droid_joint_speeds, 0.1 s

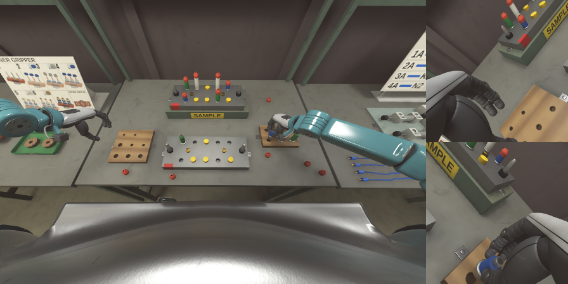R joints 44 59 -69 107 31 -48 51, 463 -276 91, 1 0 -100, 98 17 1, 14, tips 15 32 124, 25 60 125, 6 61 125. L joints 42 91 -62 115 68 -33 21, 402 420 192, 0 0 -100, -97 23 0, 45, tips 15 -16 124, 24 -77 125, 7 -77 125. Torso joints 445. Base. Head 0 60. Camera 97 0 635, 50 0 -87, 0 -100 0

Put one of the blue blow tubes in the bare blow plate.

[0.23, -0.17, 0.10, 0.54, 0.11, -0.77, 0.16, 1.00, 0.000, 0.000, 0.000, 0.000, 0.000, 0.000, 0.000, 0.000, 0.000, 0.00, -0.01, 0.00, -0.01, 0.01, 0.00, -0.01, 0.53, 0.000, 0.000, 0.000, 0.000, 0.000, 0.000, 0.000, 0.000, 0.000, 0.000, 0.000, 0.000, 0.00, 0.00, 0.00]
